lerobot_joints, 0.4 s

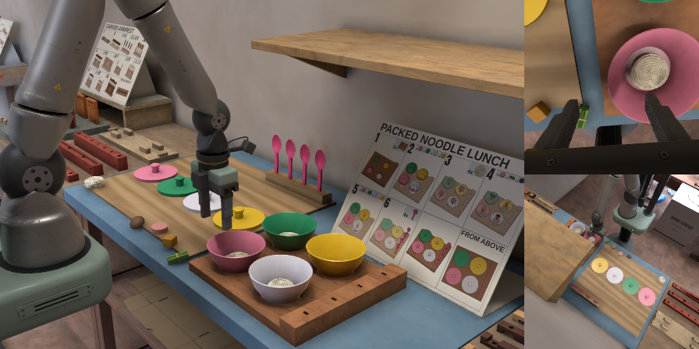R joints 8 18 -1 135 0 27 -9, 386 -54 111, -1 0 -100, 1 -100 0, 70. Torso joints 499. Base. Camera -238 -1023 650, 57 74 -36, 79 -62 -2
{"j1.pos": 7.7, "j2.pos": 18.3, "j3.pos": -1.0, "j4.pos": 134.9, "j5.pos": 0.0, "j6.pos": 27.1, "j7.pos": -9.2, "grip.pos": 64, "t1.pos": 499.0, "forward.pos": 0.0, "left.pos": 0.0, "turn_left.pos": 0.0}

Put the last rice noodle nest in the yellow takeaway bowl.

{"j1.pos": -7.3, "j2.pos": 18.0, "j3.pos": 0.8, "j4.pos": 136.0, "j5.pos": -0.4, "j6.pos": 26.4, "j7.pos": 7.9, "grip.pos": 64, "t1.pos": 499.0, "forward.pos": 0.0, "left.pos": -0.1, "turn_left.pos": 0.0}
